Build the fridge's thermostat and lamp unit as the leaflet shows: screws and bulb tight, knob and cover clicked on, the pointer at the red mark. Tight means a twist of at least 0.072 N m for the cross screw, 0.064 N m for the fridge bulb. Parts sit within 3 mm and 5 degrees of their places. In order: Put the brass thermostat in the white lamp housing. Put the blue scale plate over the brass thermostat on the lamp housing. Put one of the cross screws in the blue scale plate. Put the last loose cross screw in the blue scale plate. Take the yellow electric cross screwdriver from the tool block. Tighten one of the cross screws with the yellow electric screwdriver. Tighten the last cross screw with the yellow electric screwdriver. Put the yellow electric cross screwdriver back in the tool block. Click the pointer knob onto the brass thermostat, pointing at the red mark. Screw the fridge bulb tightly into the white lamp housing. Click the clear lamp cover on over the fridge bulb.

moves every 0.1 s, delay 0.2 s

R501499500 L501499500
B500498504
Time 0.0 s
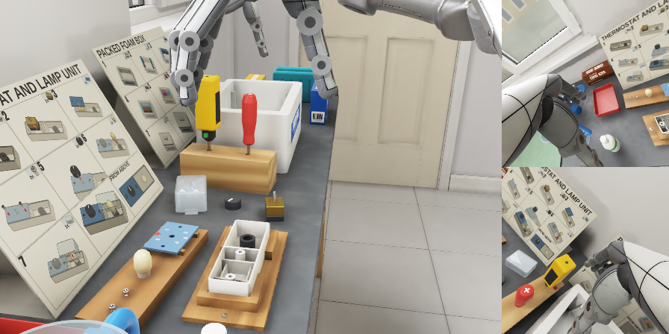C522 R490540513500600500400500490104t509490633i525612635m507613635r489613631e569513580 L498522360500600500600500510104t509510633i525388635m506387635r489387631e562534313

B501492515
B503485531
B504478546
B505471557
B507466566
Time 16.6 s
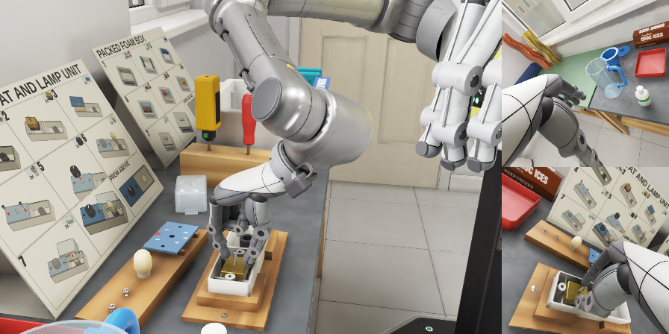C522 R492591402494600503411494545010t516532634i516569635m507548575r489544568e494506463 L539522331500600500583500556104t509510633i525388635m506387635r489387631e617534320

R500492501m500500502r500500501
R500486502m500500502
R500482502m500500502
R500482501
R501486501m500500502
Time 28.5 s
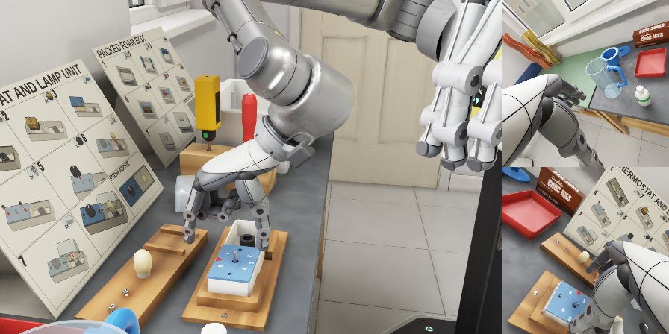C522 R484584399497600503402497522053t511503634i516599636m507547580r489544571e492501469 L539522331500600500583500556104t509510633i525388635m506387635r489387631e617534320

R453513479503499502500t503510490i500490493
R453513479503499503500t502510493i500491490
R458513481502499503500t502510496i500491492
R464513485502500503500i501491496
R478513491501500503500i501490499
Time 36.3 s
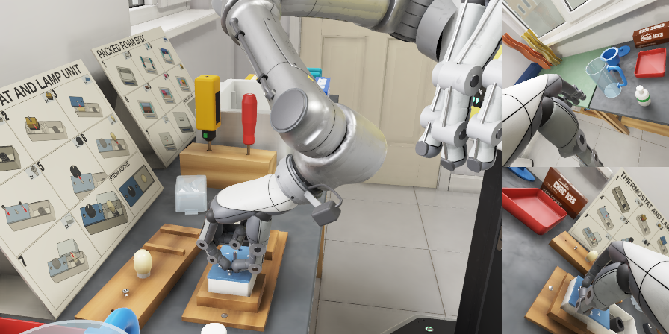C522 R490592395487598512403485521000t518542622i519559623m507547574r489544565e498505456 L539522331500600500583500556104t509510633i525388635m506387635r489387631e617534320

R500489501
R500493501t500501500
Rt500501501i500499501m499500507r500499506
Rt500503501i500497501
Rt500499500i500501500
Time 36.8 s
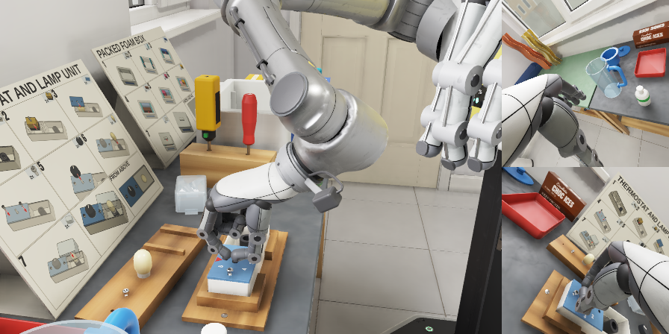C522 R490588395487598512403484521000t518543622i519558623m507546575r489544567e498503457 L539522331500600500583500556104t509510633i525388635m506387635r489387631e617533320

R500497501t500500499i500500499m500501501
R500489501t500497500i500503500
R496484501t499492500i499508500
R484486501t498490500i498510500
R470494500500500499500i499508500
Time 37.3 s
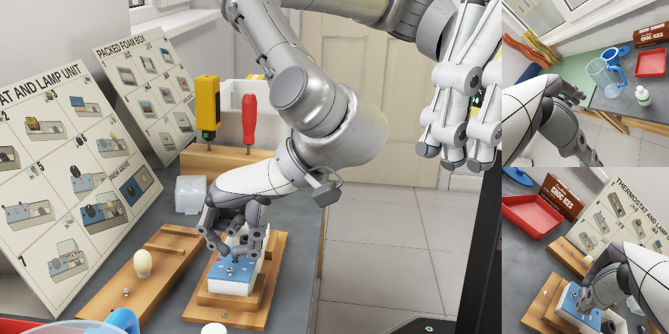C522 R490585395487598512403484521000t518540622i519561624m507547580r489543571e498501457 L539522331500600500583500556104t509510633i525388635m506387635r489387631e617533320

R458505499500499498500
R452512498500499498500
R450515498500500498500
R452515498
R458514499499499499500
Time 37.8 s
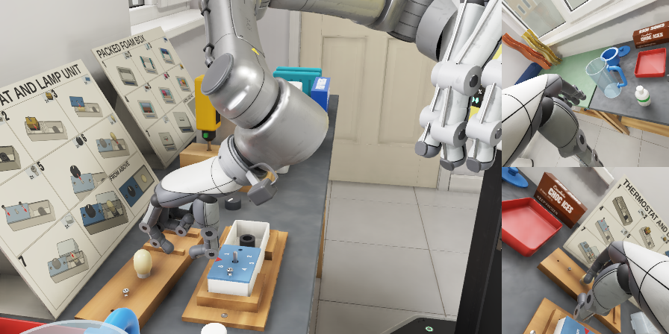C522 R469588394490599513403488520009t517533622i518569624m507547580r489543571e495504461 L538522331500600500583500556104t509510633i525388635m506387635r489387631e617534320

R467514499
R482514500499499500500
R494512501
R500507501
hold
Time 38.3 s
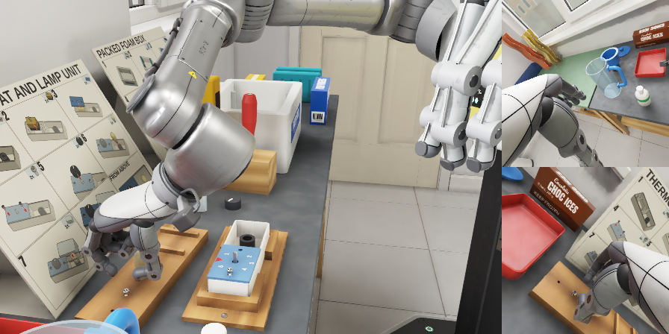C522 R455595393492599513402489519009t517533622i518569624m507547580r489543571e494512461 L539522331500600500583500556104t509510633i525388635m506387635r489387631e617534320

R501500501500500500500
hold
hold
R500502501
R500506502499500500500
R501508502
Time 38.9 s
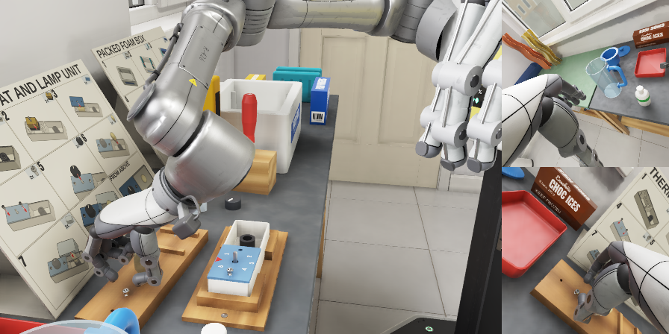C522 R455596393492599513402489519009t517533622i518569624m507547580r489543571e494512461 L539522331500600500583500556104t509510633i525388635m506387635r489387631e617533320

R501507501
hold
hold
R500499502
Rt500503500i500496500
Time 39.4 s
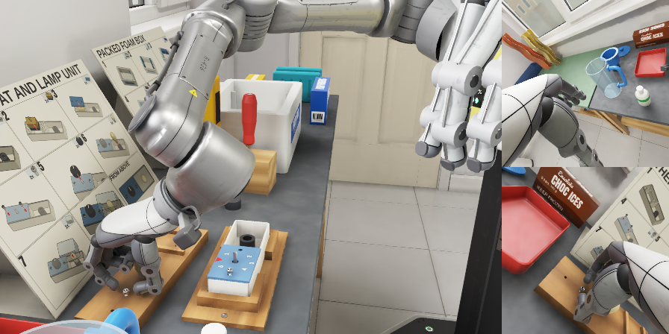C522 R455599393492599512402489519009t517533622i518569624m507547580r489543571e494514461 L539522331500600500583500556104t509510633i525388635m506387635r489387631e617533320

Rt500504500i500495500
Ri500495500
Rt501504501i501495500
Rt501504501i501495500
Rt501505500i501494500
Rt501506500i500494500
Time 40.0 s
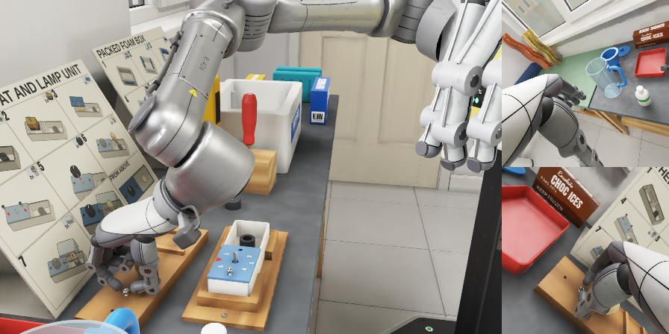C522 R455599393492599512402489519001t518538622i519563624m507547580r489543571e494514461 L539522331500600500583500556104t509510633i525388635m506387635r489387631e617534320

Rt501506500i500495500
Rt500502499i500497498
Rt500502498i501497497m500500497r500500498
Rr500500497
Rm500500496r500500497
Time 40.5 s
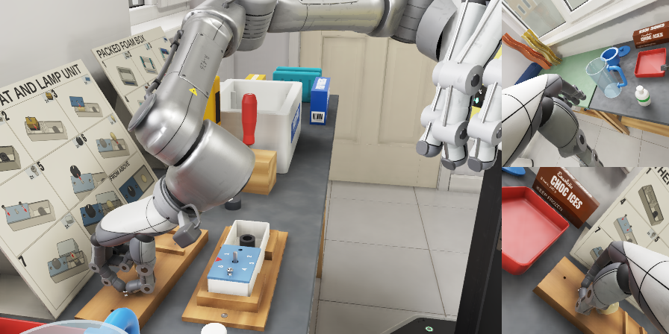C522 R455599393492599512403489520000t518542623i519559624m507547580r489543571e494514461 L539522331500600500583500556104t509510633i525388635m506387635r489387631e617534320

Ri500498499m500500497r500500497
hold
hold
Rm500500499r500501499
hold
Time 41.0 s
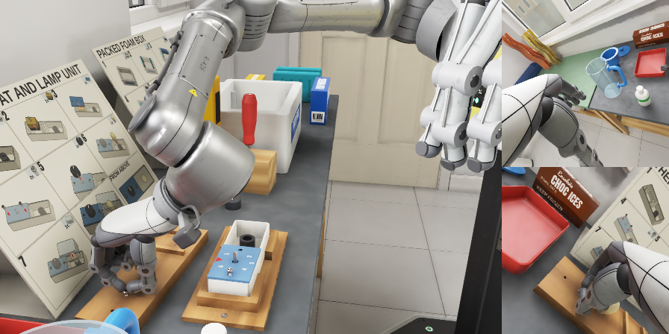C522 R455599393492599512402489519000t518541622i519559624m507547575r489543566e494514461 L539522331500600500583500556104t509510633i525388635m506387635r489387631e617534320

hold
hold
R501492502
R501483503
R505474504
R512472507
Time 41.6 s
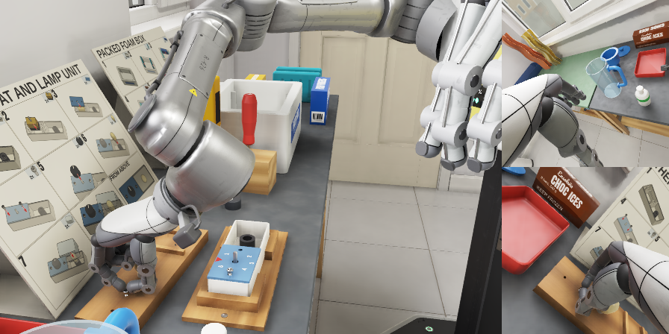C522 R455597393492599512402489519000t518541622i519559624m507547574r489544566e494512462 L538522331500600500583500556104t509510633i525388635m506387635r489387631e617534320

R521477511
R529485515500500501500
R534492517
R535495518500501501500
R536496519501501501500
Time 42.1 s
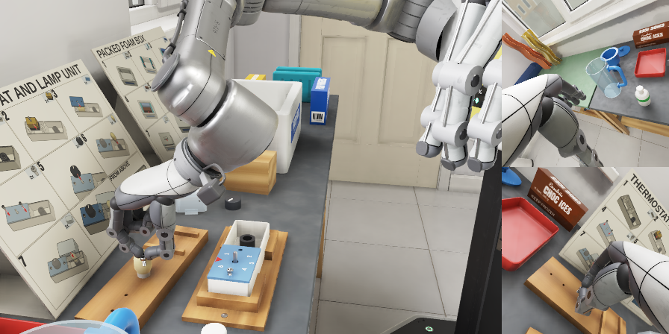C522 R465587398490599511403488519000t518541622i519559624m507547574r489544566e493503467 L539522331500600500583500556104t509510633i525388635m506387635r489387631e617534320

R536496518
R536496518501500501500
R535496518
R534497517500501501500
R530500515
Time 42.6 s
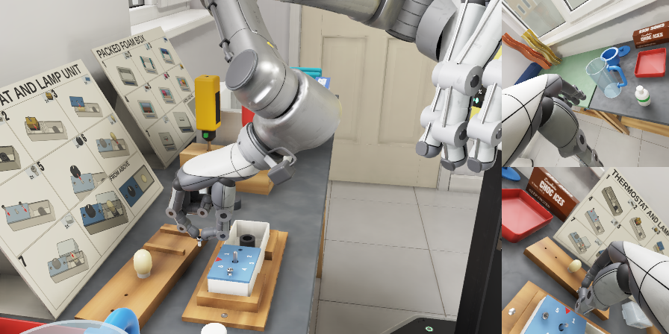C522 R483585406487599511403485520000t518541622i519559624m507547574r489544566e493498469 L539522331500600500583500556104t509510633i525388635m506387635r489387631e617534320

R520506510
R509510505501500500500
R502508502
R500503501
hold
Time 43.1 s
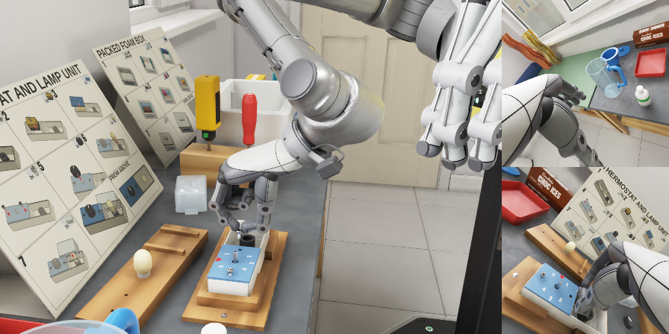C522 R493587411486598511403484520000t518541622i519559624m507547574r489544566e493499467 L539522331500600500583500556104t509510633i525388635m506387635r489387631e617534320

hold
R501502500
R501505499
R501506499
R501506500
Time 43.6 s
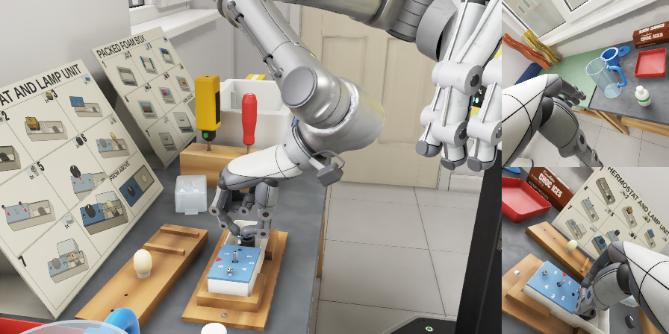C522 R493589411487598511403484520000t518541622i519559624m507547574r489544566e493500467 L539522331500600500583500556104t509510633i525388635m506387635r489387631e617534320

R501505501
R500504501
R500502501
hold
hold
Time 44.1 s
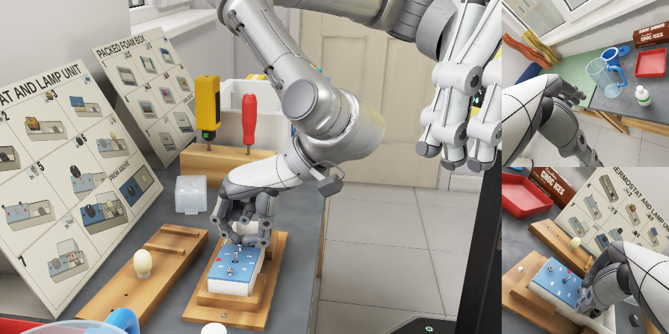C522 R494592410487598511403484520000t518541622i519559624m507547574r489544566e493502466 L539522331500600500583500556104t509510633i525388635m506387635r489387631e617534320

Rt501503499
hold
hold
hold
hold
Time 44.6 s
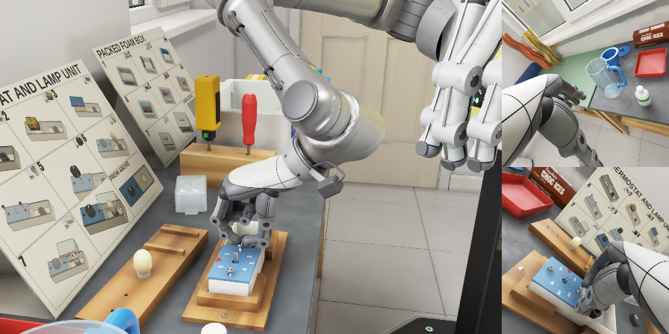C522 R494592410487598511403484520000t518542622i519559624m507547574r489544566e493502466 L539522331500600500583500556104t509510633i525388635m506387635r489387631e617534320

R500501501
R500502501
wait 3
R500496501
R500492501
R501488501
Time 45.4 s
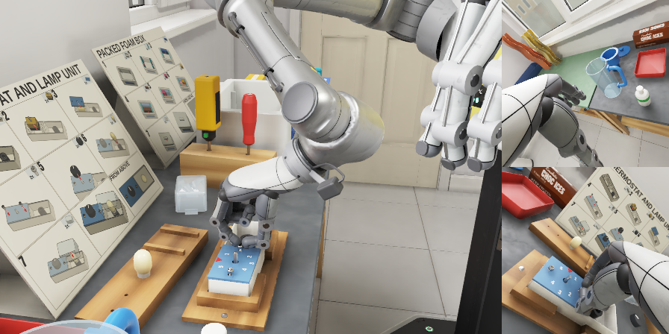C522 R494592410487598511403484520000t518542622i519559624m507547574r489544566e493502466 L539522331500600500583500556104t509510633i525388635m506387635r489387631e617534320

R501489502i500498499
R501493502t500501500
hold
Rt500501500
hold
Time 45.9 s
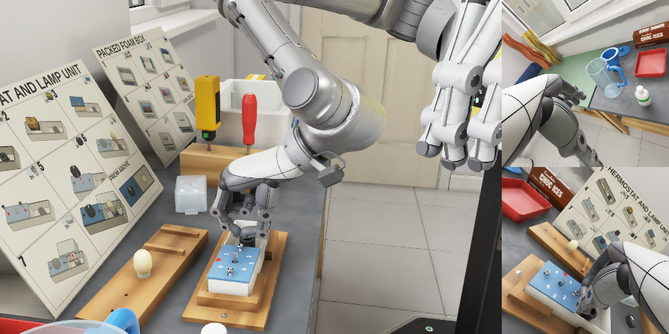C522 R494588410487598511403484520000t519544622i519558623m507547574r489544566e493499466 L539522331500600500583500556104t509510633i525388635m506387635r489387631e617534320

Ri500499500
Rt498495505i500504504m500500504
Rt495480512i498525513m499505530r500500501
Rt492461513i503541513m498527553r500499503
Rt493460507i504542506m497558552r500499505
Rt495471500i505525500m500555530
Rt497483497i504512498m503536507r500500503
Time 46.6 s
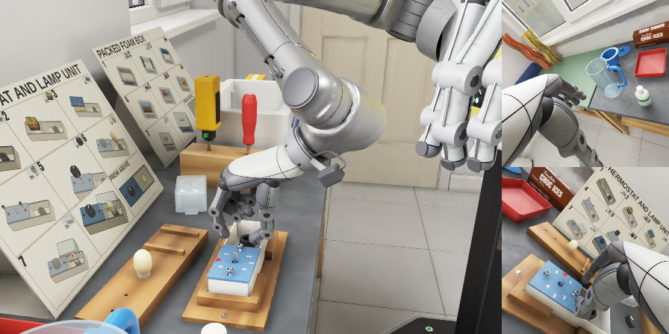C522 R494588410487598511403484520046t512515636i520592638m504561619r489544568e493499466 L539522331500600500583500556104t509510633i525388635m506387635r489387631e617534320

Rt499491497i503506498m502515499
Rm501507499
R500496501t500502500i501500500m500497500
R500489502t501506501i500495501m500492500
R500482505t501509501i500491501m500489500
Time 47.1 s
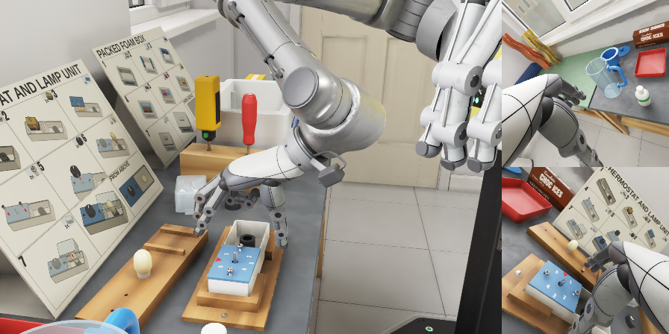C522 R494588410487598511403484520104t509491633i525612635m507612635r489543572e493499466 L539522331500600500583500556104t509510633i525388635m506387635r489387631e617534320

R498476514t502510500i500490500m500489500
R495473524499501499500t502511500i500490499m500489500
R492474536498501498500t502510500i500490500m500489500
R491476545498501498500t501505500i500490500m500495500
R490478549499501498500t501504500i500495500m500496500
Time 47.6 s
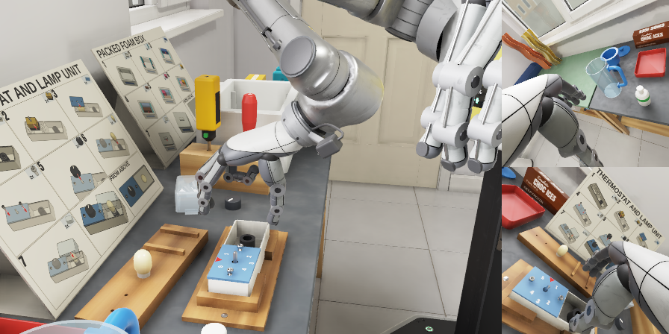C522 R492578417487599510403485521074t511506634i525597635m506594635r489543572e491490478 L539522331500600500583500556104t509510633i525388635m506387635r489387631e617534320

R490478549499502498500t501504500i500496500
R490478548499502498500t500505500i500499500m500497500r500500499
R490478548499502498500t500499500m501500500r500500499
R490477549499501498500t500500501r499500500
R490477549499501498500t500500501i500499500r500500501
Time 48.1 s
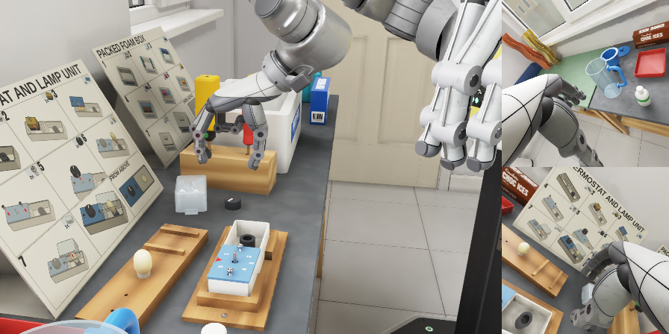C522 R488566441491599507403489523059t512513634i525589636m506588635r489543571e489482507 L539522331500600500583500556104t509510633i525388635m506387635r489387631e617534320

R490478549499502498500t500501500
R490478548499502498500
R491478548499501498500
R491478548499501498500e526498560
R491478548499502498500
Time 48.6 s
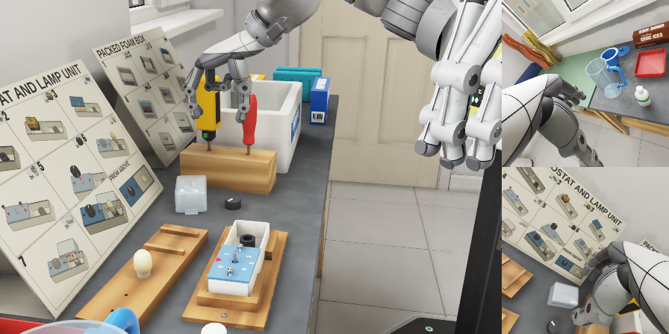C522 R482555466494600504404493525060t512513634i525589636m507589635r489543572e497479542 L538522331500600500583500556104t509510633i525388635m506387635r489387631e617534320

R491477547
R490477547499501498500
R490479546499501498500
R492482542499501498500
R494488533499501499500
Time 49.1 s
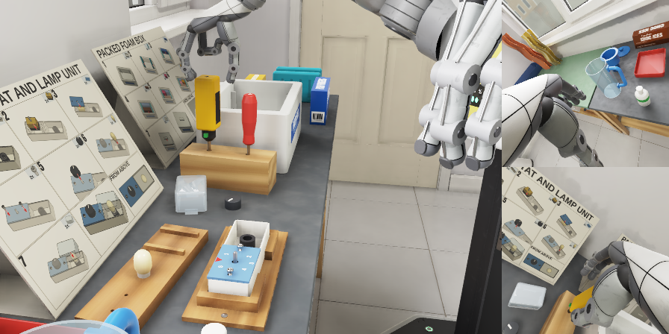C522 R478544491498600501404498527060t512513634i525588636m507589635r489543572e515483572 L538522331500600500583500556104t509510633i525388635m506387635r489387631e617534320

R497499518
R500507506500501500500
R501506501
R501502500
hold
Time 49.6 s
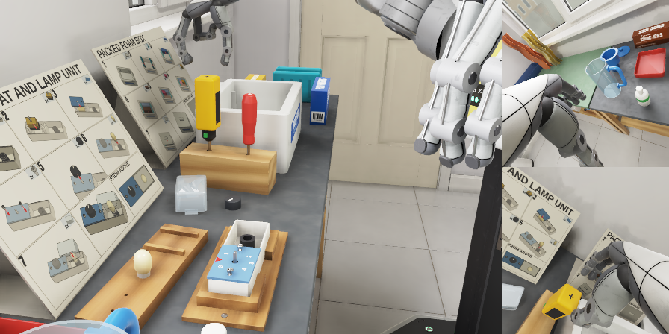C522 R475542502500600500404500529060t512513634i525588636m507589635r489543572e522487580 L538522331500600500583500556104t509510633i525388635m506387635r489387631e617534320

hold
hold
hold
R501499499
hold
hold
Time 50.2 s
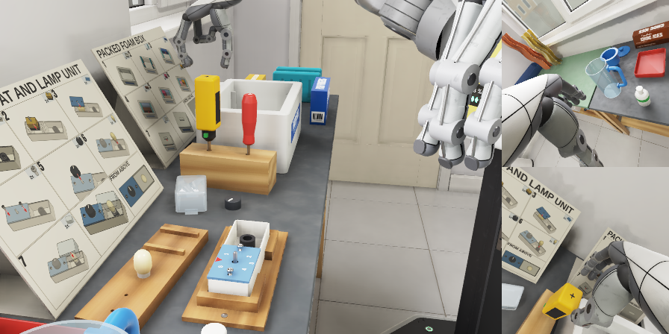C522 R475542502500600500404500529060t512513634i525588636m507589635r489543572e521487580 L538522331500600500583500556104t509510633i525388635m506387635r489387631e617534320

hold
R503504498500501499500
R504510497
R503514497500501500500
R502515499
R502516500
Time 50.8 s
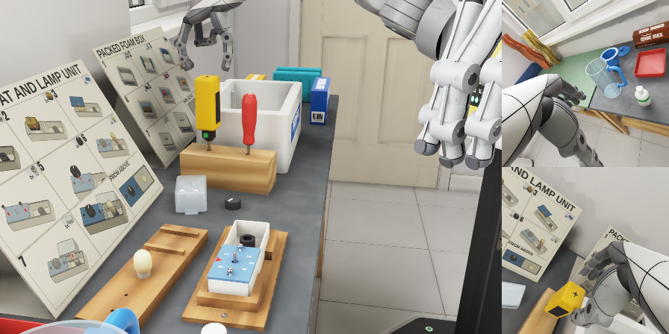C522 R476545501501600500405501530060t512513634i525588636m507589635r489543572e520487578 L538522331500600500583500556104t509510633i525388635m506387635r489387631e617534320

R502517500
R501516500
R501516500
R501514500
R502511500500500500500
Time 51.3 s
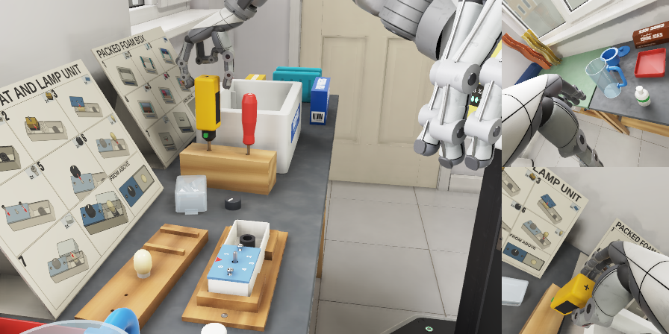C522 R476554501500600500405500530060t512513634i525588636m507589635r489543572e518488577 L538522331500600500583500556104t509510633i525388635m506387635r489387631e617534320

R502506500
hold
hold
hold
R500499501
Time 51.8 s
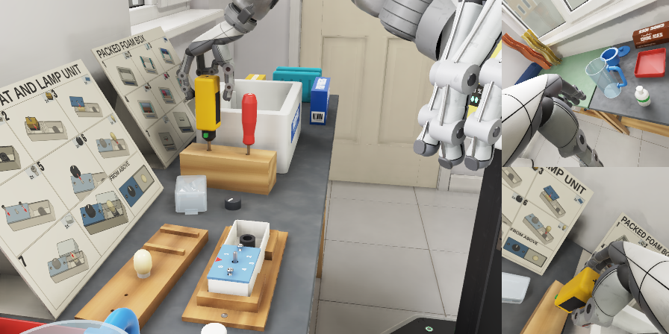C522 R476558501500600500405500530060t512513634i525588636m507589635r489543572e517488577 L538522331500600500583500556104t509510633i525388635m506387635r489387631e617534320

Rt500501500i500499500m499498500
Rt501504500i500495500m499495500
Rm500495500
Rt501505500i500495500m500495500
Rt501504500i500495500m500495500
Rt501504500i500495500m500495500
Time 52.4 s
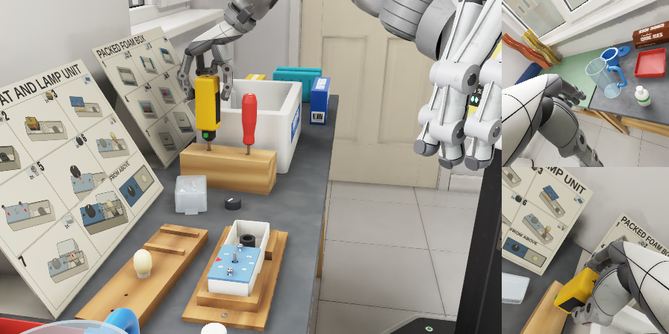C522 R476558501500600500405500530051t513517634i525583636m507584635r489543572e518488577 L538522331500600500583500556104t509510633i525388635m506387635r489387631e617534320

Rt501504500i500495500m500495500
Rt501504500i500494500m500495500
Rt501504500i500494500m500495500
Rt500501500i500499500m500499500
Rt501512498i500495499m500495498r500500498
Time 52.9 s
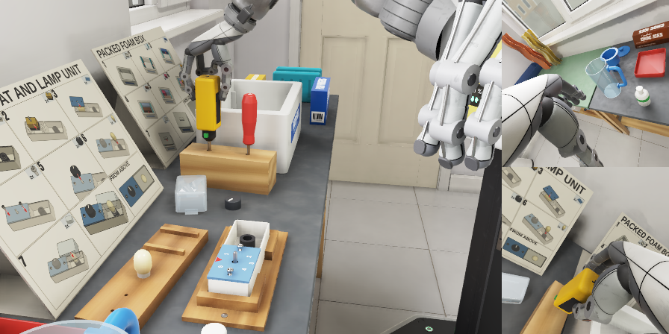C522 R476558501500600500405500530039t514521634i525576636m507576636r489543572e518488577 L538522331500600500583500556104t509510633i525388635m506387635r489387631e617534320

Rt502524494i499489497m500490496r500500497
Rt503533490i498484495m499486494r500500497
Rt503531491m499486495r500500497
Rt503532491i498483496m499484495r500500497
Rt503532491r500500497
Rt503532491r500500497
R501497500t503532490r500501497
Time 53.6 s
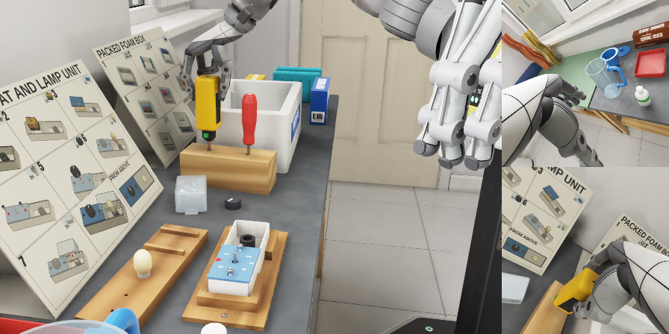C522 R476558501500600500405500530036t514523634i525575636m506575635r489544567e518488577 L538522331500600500583500556104t509510633i525388635m506387635r489387631e617534320

R501490500t503532490i498483495r500501497
R501481500t503532490r500501497
R502471500t503532490
R502464500t503532490r500501498
R502461499t503532490
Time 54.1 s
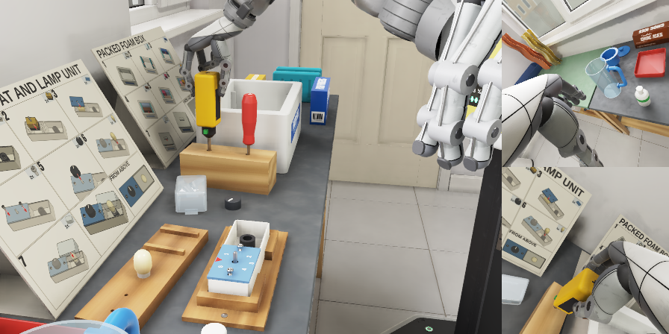C522 R476554501500600500405500530036t514523634i525575636m506575635r489545562e519487578 L538522331500600500583500556104t509510633i525388635m506387635r489387631e617534320

R501463496t503532490r500502499
R503471485t503532490
R505480471t502532490e480482472
R507490457501499500500t502532490
R508496449t502532490
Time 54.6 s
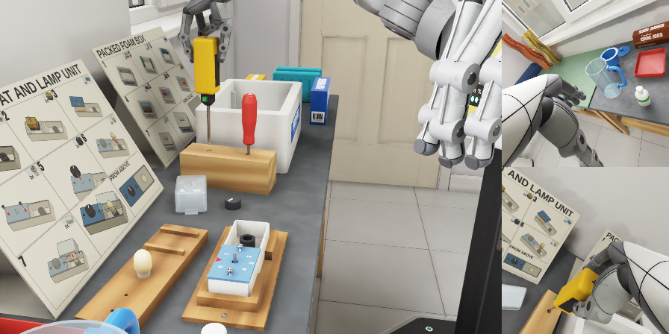C522 R477537497500600500405501530036t514523634i525575636m506575635r489547560e516483573 L538521331500600500583500556104t509510633i525388635m506387635r489387631e617534320

R509500445t502532490
R509500446t502532490
R510500446499499500500t502532490e477485442
R509500447t502532490e482486442
R509499446t502532490
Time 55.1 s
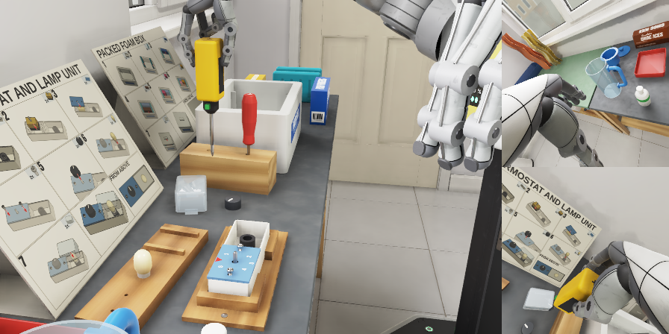C522 R480537471501600501404500530036t514523634i525575636m506575635r489547560e501474546 L538522331500600500583500556104t509510633i525388635m506387635r489387631e617534320

R509499447500499500500t502532490
R509500447500498500500t502532490
R508500447t502532490
R508499447t502532490
R509499447499499501500t502532490e501499445
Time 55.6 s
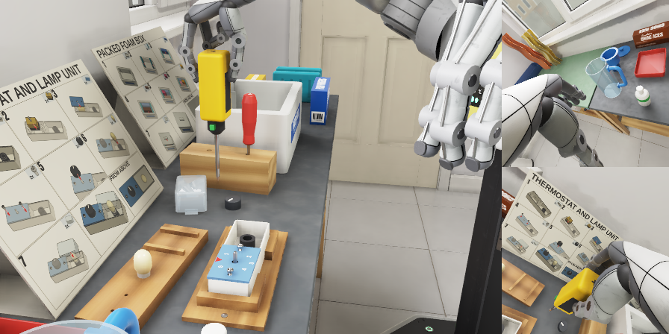C522 R484537442501600501404501528036t514523634i525575636m506575635r489547560e495470516 L538522331500600500583500556104t509510633i525388635m506387635r489387631e617533320

R509499447t502532490e504500446
R508499447t502532490e506502447
R508499447499499500500t502532490e508505448
R508500449t502532490e510507450
R507500454t501532490e511508456
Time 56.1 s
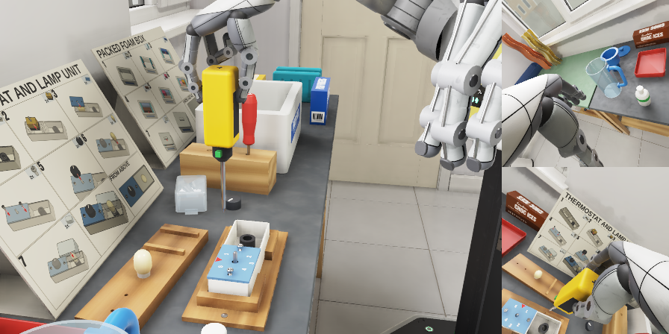C522 R487538414501600502404500527036t514523634i525575636m506575635r489547560e497470487 L539522331500600500583500556104t509510633i525388635m506387635r489387631e617533320

R505501462499499501500t501532490
R503506478t501532490
R501510492t501532490
R499507501498499500500t501532490
Rt501532490
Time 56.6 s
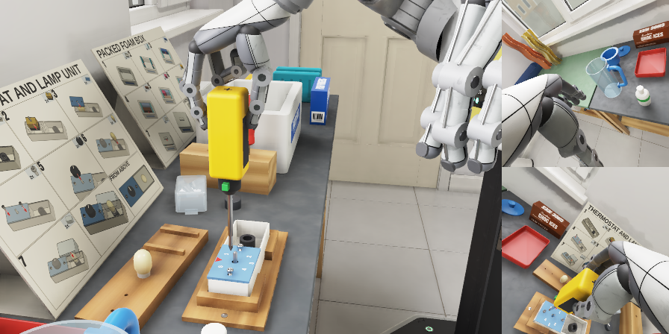C522 R490541394501600502403500526036t514523634i525575636m506575635r489547560e501474471 L539522330500600500583500556104t509510633i525388635m506387635r489387631e617533320

Rt501532490
Rt501532490
Rt501532490
Rt501532490
R500498503t501532490
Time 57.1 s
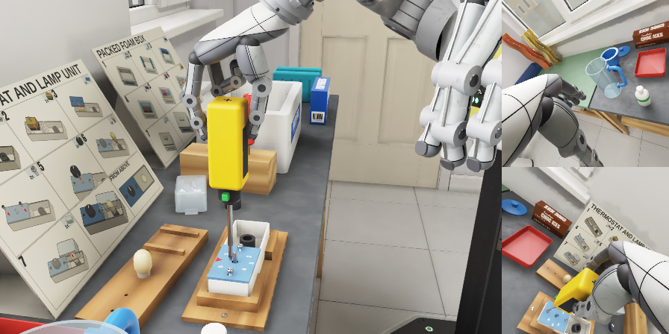C522 R490542394501600501403501525036t514523634i525575636m506575635r489547560e500474472 L539522331500600500583500556104t509510633i525388635m506387635r489387631e617534320

R500498504t501532490
Rt501532490
Rt501532490
Rt501532490
Rt501532490
R500500502t501532490
R500505502t500532490
